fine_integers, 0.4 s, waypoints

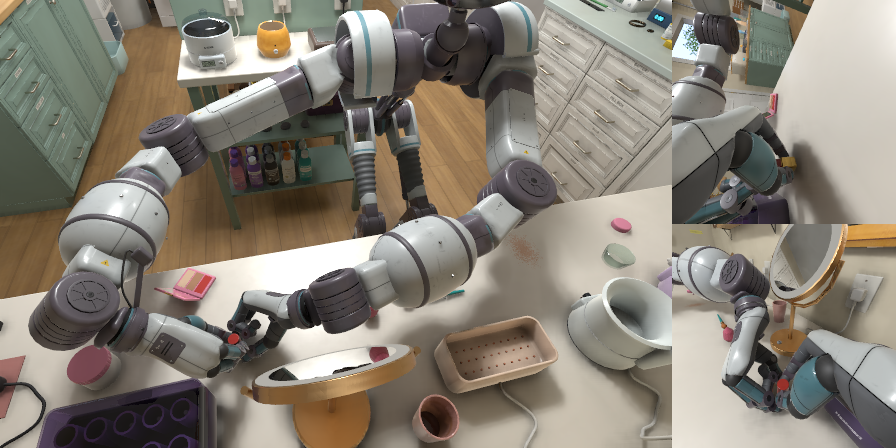R 673 -576 866, -29 36 -88, 77 64 1, 1, tips 20 42 152, 24 74 154, 9 54 83. L 669 -565 826, 37 -61 -70, 85 52 0, 3, tips 22 -42 152, 25 -75 155, 9 -55 81. Camera 932 -457 1489, -61 16 -77, 22 97 3
67314,-57636,86599,-11465,-24336,-2917,116,1961,4234,15237,2391,7389,15442,869,5391,8324,66927,-56547,82582,11782,20987,-4903,272,2171,-4182,15229,2465,-7512,15492,857,-5476,8124

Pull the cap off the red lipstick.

67335,-57667,87655,-11443,-24346,-2911,0,2629,7651,13769,3080,3993,13851,869,5391,7924,66923,-56551,82381,11818,20975,-4892,0,2600,-7386,13827,3038,-3961,13796,858,-5576,7824
